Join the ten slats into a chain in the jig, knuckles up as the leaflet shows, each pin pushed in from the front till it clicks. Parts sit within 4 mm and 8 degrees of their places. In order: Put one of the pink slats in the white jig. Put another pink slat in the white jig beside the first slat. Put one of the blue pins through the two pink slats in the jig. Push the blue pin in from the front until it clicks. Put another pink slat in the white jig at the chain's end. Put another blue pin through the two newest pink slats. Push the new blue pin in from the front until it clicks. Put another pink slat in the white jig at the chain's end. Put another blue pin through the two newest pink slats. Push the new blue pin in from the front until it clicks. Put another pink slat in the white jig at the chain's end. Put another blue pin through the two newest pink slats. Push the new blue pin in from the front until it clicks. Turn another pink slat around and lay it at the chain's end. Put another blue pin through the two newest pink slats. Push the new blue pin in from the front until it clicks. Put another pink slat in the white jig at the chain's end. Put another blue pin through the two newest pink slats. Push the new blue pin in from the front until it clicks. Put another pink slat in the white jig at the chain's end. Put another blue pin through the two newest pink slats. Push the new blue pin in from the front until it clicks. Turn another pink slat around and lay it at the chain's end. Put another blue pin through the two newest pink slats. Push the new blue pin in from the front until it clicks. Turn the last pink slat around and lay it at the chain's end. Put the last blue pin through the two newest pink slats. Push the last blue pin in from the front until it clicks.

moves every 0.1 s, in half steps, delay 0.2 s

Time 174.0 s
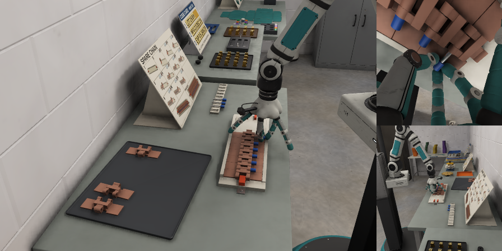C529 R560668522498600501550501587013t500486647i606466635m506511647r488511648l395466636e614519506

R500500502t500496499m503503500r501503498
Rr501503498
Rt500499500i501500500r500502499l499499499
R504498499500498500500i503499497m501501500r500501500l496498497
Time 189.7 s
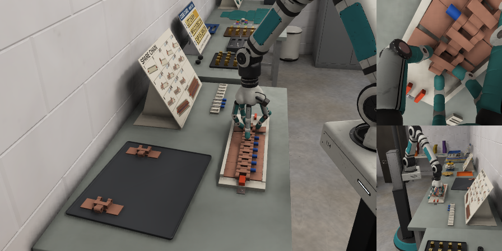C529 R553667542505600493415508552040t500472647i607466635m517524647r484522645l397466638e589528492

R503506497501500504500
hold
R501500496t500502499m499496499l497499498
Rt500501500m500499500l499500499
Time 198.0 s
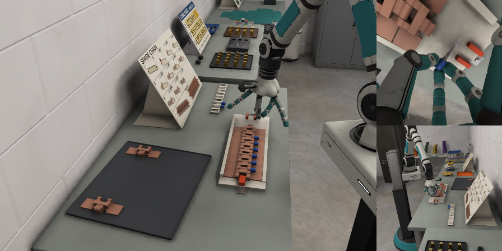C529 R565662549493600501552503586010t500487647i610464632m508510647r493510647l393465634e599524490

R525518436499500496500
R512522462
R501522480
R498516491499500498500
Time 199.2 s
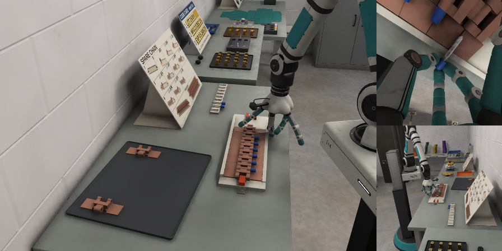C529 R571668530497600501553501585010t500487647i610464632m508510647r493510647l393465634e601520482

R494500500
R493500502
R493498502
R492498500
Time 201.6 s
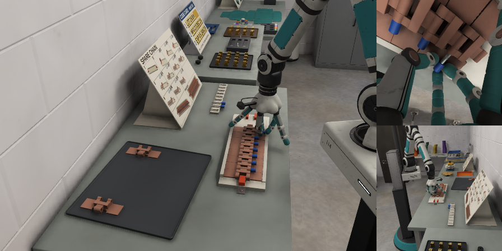C529 R562668532498600501554501584017t500484646i606465635m508513646r487513648l401468641e597521484

R504500499500498500500i501500499l494498495
R517498496499484498500i504499497m501499500r501499500l494498495
R530498495499470496500i505499496
R530498504501462496500i504499496
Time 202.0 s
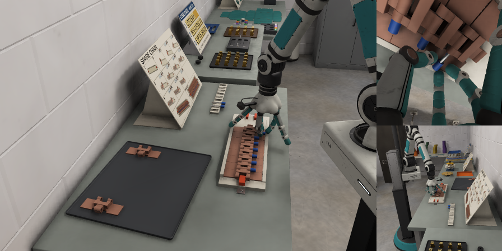C529 R562668532498600501553501585022t500483646i606465635m510516647r488516647l397466638e597522484

R523498514500460498500i503499497m500499500
R514498518500468500500t500499500r501500499l496499497
R504500517500480500500
R489500512r501500500l496499497
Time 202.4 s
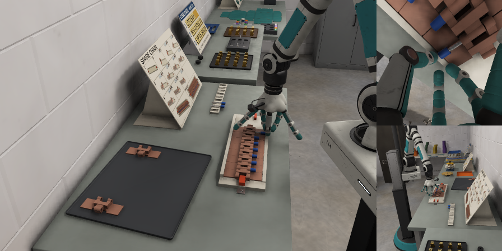C529 R568668534500600500526500597020t500482646i612464630m511515646r489515647l393465635e599521484

R478500507l495498496
R472500505
R471498507t500500501
R473498508
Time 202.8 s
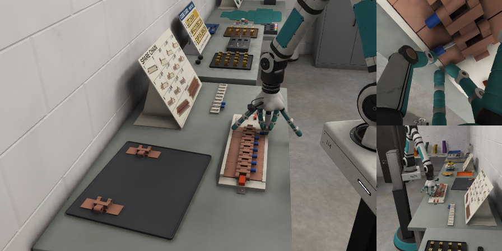C529 R566668535500600500522500598020t500482646i612463630m511515646r489515647l389464631e598522486

R478498505
Rt500499501
hold
R502500500t500498501
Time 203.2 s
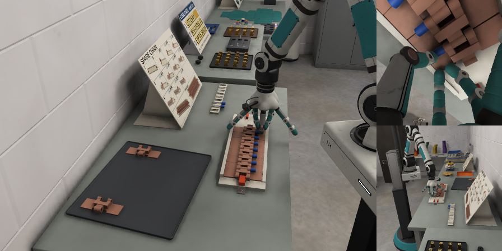C529 R562668536500600500522500598019t500483646i612463630m511515646r489515647l388463629e596523486

R511498499
R513492497
R511488497
hold
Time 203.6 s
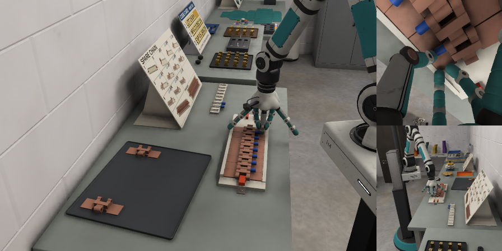C529 R563667536500600500522500598020t500482647i612463630m511515646r489515647l387463629e596523486

Rt500500499
hold
hold
R500484498
R500470498500498500500t500498500m501502500r499502500
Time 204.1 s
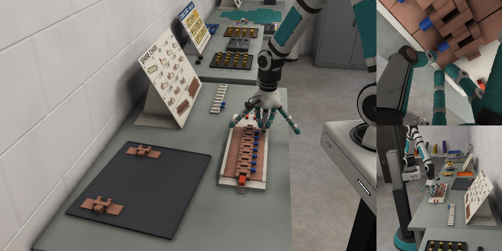C529 R564666536500600500522500597020t500482646i612463630m511515646r489515647l387463629e597522485

R495470497500490500500t500495500m503505500r497504500
R485478494500480500500t500492500m505507500r495507500
R469486492500464500500t500490500m507509500r493509500
R453494488500448500500t500489500m507509500r493510500
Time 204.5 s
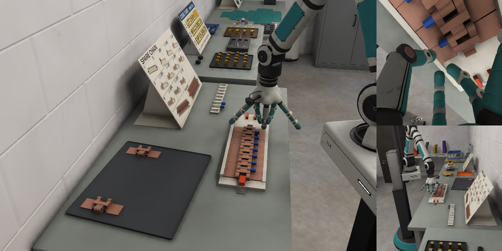C529 R563661536500600500517500598027t500478646i612463630m512517646r488517647l387463629e599520482

R438500484500430498500t500492500m506507500r494507500
R429500480502418499500
R425500479502412500500
R425498479500408500500
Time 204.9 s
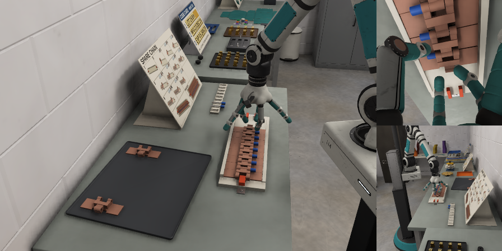C529 R550660532501600501467499594052t500466646i612463630m520527646r480527647l387463629e594521481

R425498479500408498500
R423500478500410498500
R423500478500410500500
R423498478500408500500
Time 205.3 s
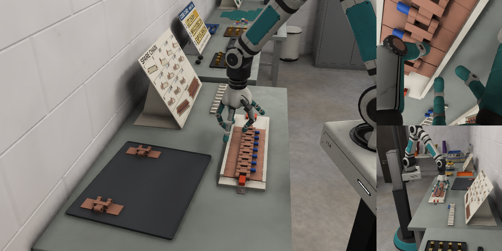C529 R536660529501600502419500559053t500466646i612463630m521528646r479528647l387463629e588523480

R425498479500408498500
R425498479500410498500
R425500479500410498500
R425500479500408498500
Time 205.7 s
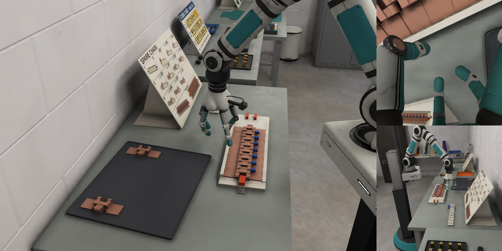C529 R519660524501600503400501495053t500466646i612463630m521528646r479528647l387463629e580527480

R423498478500408498500
R423498478500410498500
R425498479500410498500
R427498479500408498500
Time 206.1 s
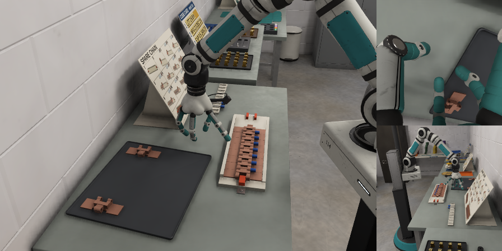C529 R502660520501600504426503433053t500466646i612463630m521528646r479528647l387463629e571532479

R425498479500408498500
R425500477501410496500
R425500479501410496500
R425498479499408496500
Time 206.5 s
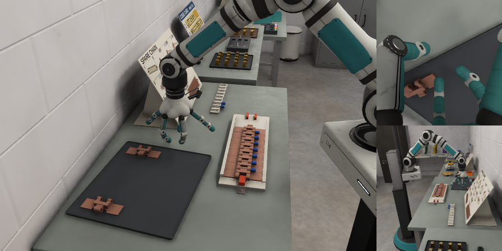C529 R485661515501600505484505401053t500466646i612463630m521528646r479528647l387463629e562539478

R425498479499410496500
R427498479500414498500
R437498482500424498500
R450498485500436498500
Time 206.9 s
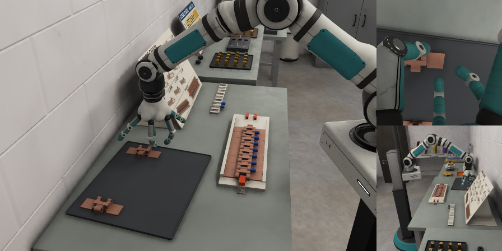C529 R467661510502600506556504417053t500466646i612463630m521528646r479528647l387463629e551550476

R466498489500454498500
R479498495500472500500
R492498498500488500500
hold
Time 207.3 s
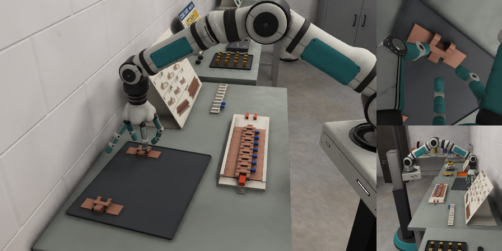C529 R458661508502600506581503441053t500466646i612463630m521528646r479528647l387463629e547556475

hold
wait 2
R502508500
R502518500
R502530500
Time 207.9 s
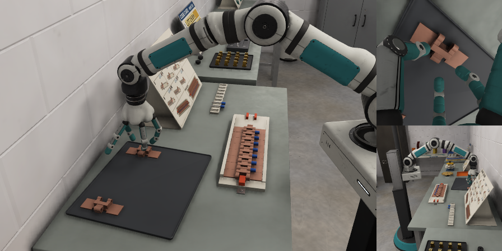C529 R458661508501600506582503443053t500466646i612463630m521528646r479528647l387463629e546557475

R502534500
R502532499
R502522499
R502510499
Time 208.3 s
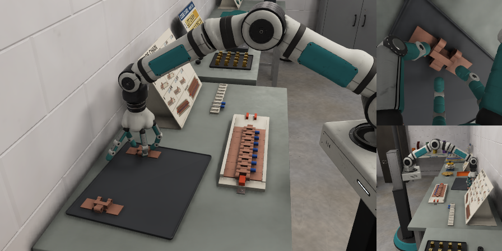C529 R458668508502600506582502443053t500466646i612463630m521528646r479528647l387463629e544560475

R502502500
hold
Rt500503500m498498500r502497500
Rt500504500m497497500r503496500
Rt500504500m497497500r503496500
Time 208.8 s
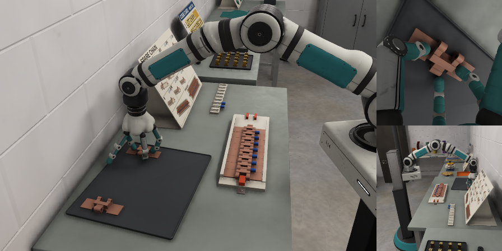C529 R458670508501600506582502443053t500466646i612463630m521528646r479528647l387463629e544562476

Rt500504500m497497500r503496500
Rt500504500m498496500
Rt500502499m499498499r502498499l501501501
Rt500502499i496502504m499498499r502498499l504502504
